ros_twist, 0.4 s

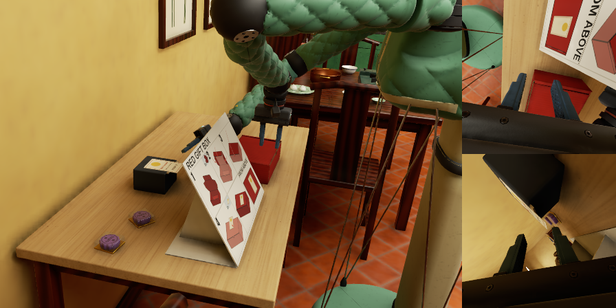R 740 156 100, 46 83 -31, -55 -1 -84, 41. L 482 122 174, 1 0 -100, 100 -4 1, 40. Base. Camera 341 1454 696, 18 -90 -39, -97 -22 6

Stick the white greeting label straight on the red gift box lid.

right_twist: {linear: {x: 0.009, y: 0.014, z: -0.004}, angular: {x: 0.00, y: 0.00, z: 0.00}}
right_gripper: {position: 0.041}
left_twist: {linear: {x: 0.000, y: 0.000, z: 0.000}, angular: {x: 0.00, y: 0.00, z: 0.00}}
left_gripper: {position: 0.040}
cmd_vel: {linear: {x: 0.000, y: 0.000}, angular: {z: 0.000}}
